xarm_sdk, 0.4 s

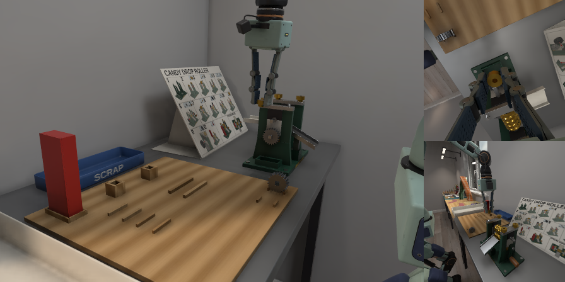R 416 -187 212, 5 -6 -100, 99 -15 6, 23. Base. Camera 150 548 312, 47 -84 -28, -87 -49 3
arm.set_servo_cartesian([415.9, -187.4, 211.6, 176.8, 3.1, 81.4])
arm.set_gripper_position(144)
base.move(0.0, 0.0, 0.0)

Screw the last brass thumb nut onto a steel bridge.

arm.set_servo_cartesian([370.8, -254.7, 228.2, 179.1, 6.5, 111.1])
arm.set_gripper_position(78)
base.move(-0.2, -0.1, 0.0)
